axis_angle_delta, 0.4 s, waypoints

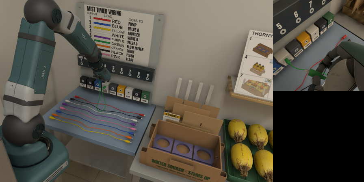R 596 148 224, 20 65 -73, 52 -70 -49, 2, tips 18 34 106, 19 57 107, 7 45 62. Camera -190 -500 779, 76 39 -52, 50 -86 9

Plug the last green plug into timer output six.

position: 3.6 -4.7 2.3; rotation: 0.25 0.31 -0.92 16.5; gripper: 0.0; thumb: 0.1 1.2 -0.6; index: 0.2 -1.1 -0.6; middle: 0.0 0.0 0.1
